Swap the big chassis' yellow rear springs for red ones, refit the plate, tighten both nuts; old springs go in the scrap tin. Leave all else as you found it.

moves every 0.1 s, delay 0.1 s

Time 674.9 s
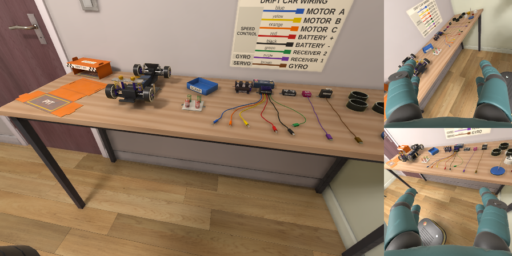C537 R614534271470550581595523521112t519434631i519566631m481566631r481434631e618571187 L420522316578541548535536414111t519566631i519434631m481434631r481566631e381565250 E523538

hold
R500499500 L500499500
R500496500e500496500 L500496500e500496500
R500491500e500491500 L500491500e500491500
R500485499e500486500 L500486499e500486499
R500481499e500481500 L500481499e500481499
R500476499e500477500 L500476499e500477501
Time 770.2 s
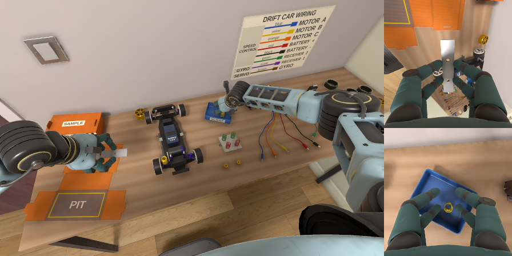C552 R538651396490587549598500520028t519478631i519522631m481522631r481478631e584570312 L440611316515589543497457590018t519517631i519483631m481484631r481517631e380574237 E483553

R500498498
R500494498
R500489499
R500484499
R500480498500499500500e506488501
R501479493500497500500
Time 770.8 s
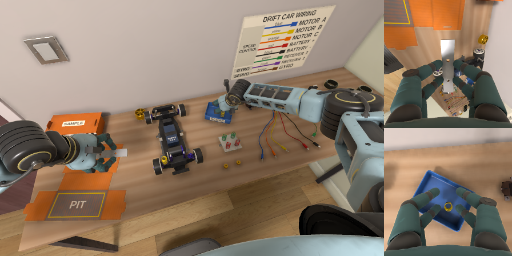C552 R539649396490587549598500520029t519478631i519523631m481523631r481478631e585569312 L440611316515589543497457590018t519517631i519483631m481484631r481517631e380574237 E483553

R504481486500493500500
R506488473500486500500
R509494461500479500500
R512500450499473500500
R514502443499470501500
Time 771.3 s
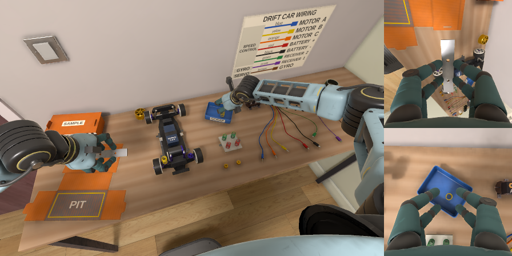C552 R540642388484586548594499533029t519478631i519523631m481523631r481478631e594564308 L440611316516589543497457590018t519517631i519483631m481484631r481517631e380574237 E483553

R514503439499468501500
R514503439500468501500
R512502445500471500500
R510501453500475500500
R507501465499481500500
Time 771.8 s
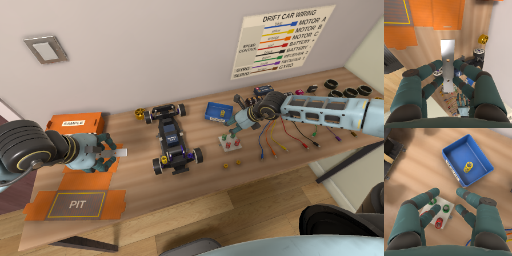C552 R545643364465586536571499570029t519478631i519523631m481523631r481478631e610559294 L440611316515589543497457590018t519517631i519483631m481484631r481517631e379574237 E483553

R504501476499487500500
R502501487499493501500
hold
R500500497
hold
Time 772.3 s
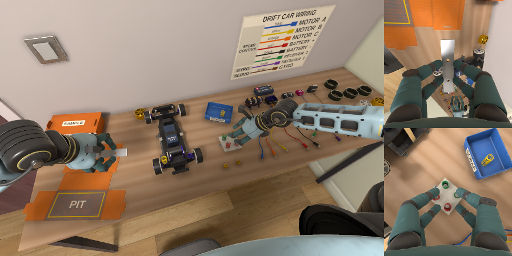C552 R546643354458586529557500582029t519478631i519523631m481523631r481478631e613558289 L440611316515589543497457590018t519517631i519483631m481484631r481517631e380574237 E483553

hold
R501503498
R502508498t500505500i500494500m500495500r500505500
R502513498
R501515498t500505500i500494500r500505500
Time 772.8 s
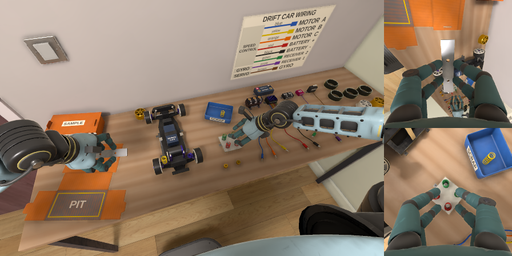C552 R547645354458586528557500582024t519480631i519520631m481521631r481480631e613558289 L440611316515589543497457590018t519517631i519483631m481484631r481517631e380574237 E483553

R500514498t500505500i500494500m500495500r500505500
R500512499t500505500i500494500r500505500
Rt500505500i500494500m500496500r500505500
R500504499500499499500t500506500i500494500m500501500r500501500
Rt500505500i500494500m500501500
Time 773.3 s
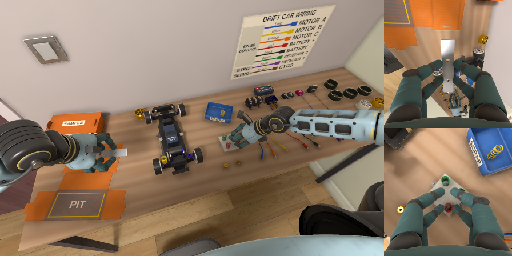C552 R547650354458586528557500582008t519488631i519511631m481516631r481485631e612560290 L440611316515589543497457590018t519517631i519483631m481484631r481517631e380574237 E483553

R500501499t500506500i500494500
Rt500502499i500498499m500499499r500502499
Rt500503498i500495497m500493498r500507497
Rt500506496i500490494m500488496r500513495 L500499499
Rt500509496i500485492m500483494r500517493
